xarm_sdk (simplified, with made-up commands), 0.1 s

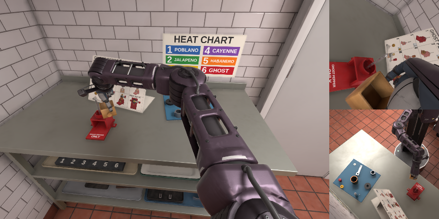R 644 -260 178, -6 -10 -99, 99 -16 -4, 38, tips 12 5 105, 13 73 105, 5 38 53, -9 36 47, -18 35 43. Base. Head -45 37. Camera 113 -64 542, 57 -56 -60, -71 -71 0
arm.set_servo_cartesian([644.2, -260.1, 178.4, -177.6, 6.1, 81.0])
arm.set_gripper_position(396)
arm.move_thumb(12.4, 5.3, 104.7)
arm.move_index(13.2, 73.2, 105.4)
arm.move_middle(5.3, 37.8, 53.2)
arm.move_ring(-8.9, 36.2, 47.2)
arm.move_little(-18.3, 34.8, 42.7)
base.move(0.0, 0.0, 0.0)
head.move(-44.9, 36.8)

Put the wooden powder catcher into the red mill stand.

arm.set_servo_cartesian([661.3, -227.6, 146.7, -178.3, 6.0, 71.2])
arm.set_gripper_position(234)
arm.move_thumb(13.5, 21.7, 103.5)
arm.move_index(13.9, 57.8, 104.3)
arm.move_ring(-8.6, 36.0, 47.1)
arm.move_little(-18.0, 34.8, 42.6)
head.move(-44.8, 36.8)
